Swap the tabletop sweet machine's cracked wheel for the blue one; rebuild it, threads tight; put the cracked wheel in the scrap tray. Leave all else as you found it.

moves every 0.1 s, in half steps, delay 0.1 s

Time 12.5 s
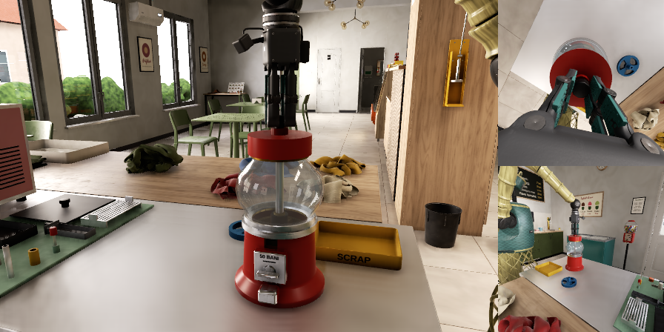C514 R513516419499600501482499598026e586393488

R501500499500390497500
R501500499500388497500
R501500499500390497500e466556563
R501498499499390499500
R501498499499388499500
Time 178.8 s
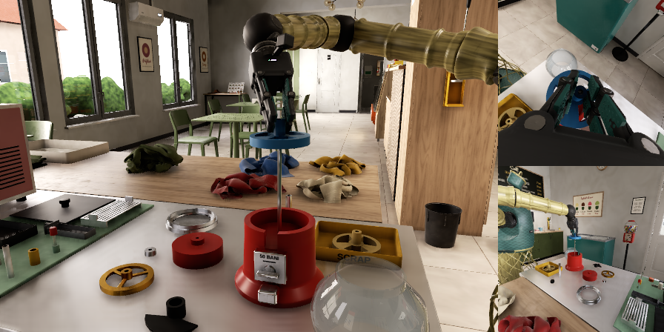C514 R512517420510570429401499486019e573467561

R504506504
hold
R507506504
R507506502
hold
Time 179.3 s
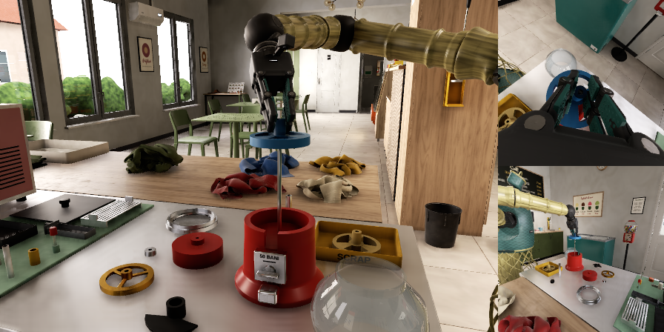C514 R513517420509570429401498486019e573467561

R504506499
R503506497503500497500
R502506496503502497500
R500504494
R499506496
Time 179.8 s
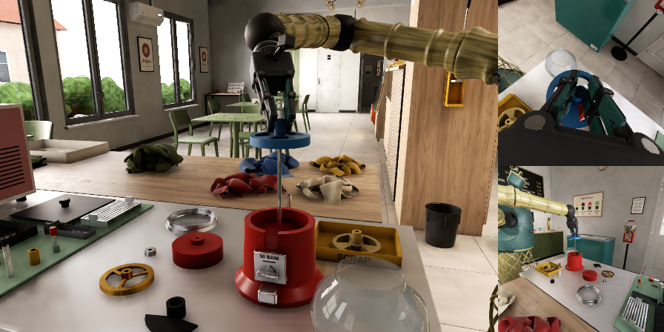C514 R512517420508570430401499487019e573466561

R499506496
hold
R501498499
R501502499
R501506499
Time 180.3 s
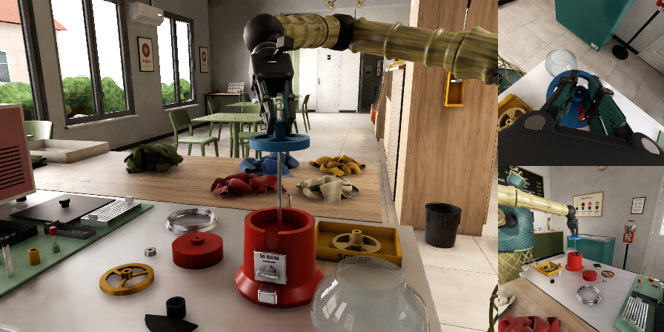C514 R512518419509571430401500487019e572466560

R501508499501500499500
R501508499
R501508499
R501508499
R500508500
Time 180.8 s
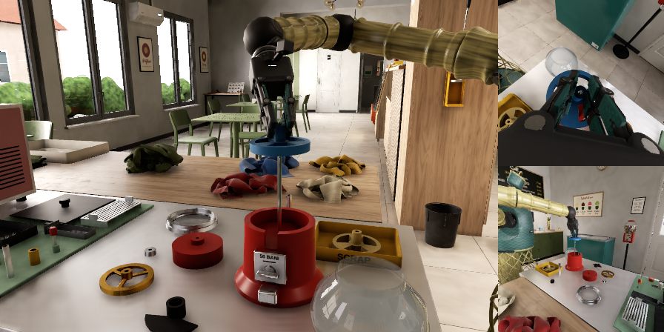C514 R512520419509571431401500487019e572466560

R500508500501500501500
R501508499
R501508499
R501508499
R500508500
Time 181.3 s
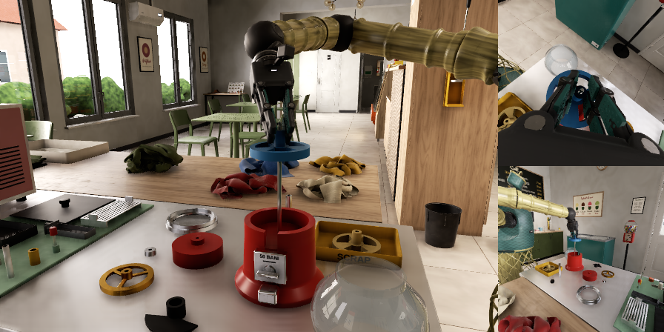C514 R512523419509572431401500487019e572466559

R500508500501500499500
R501508499
R501508499
R501506499
R501506499
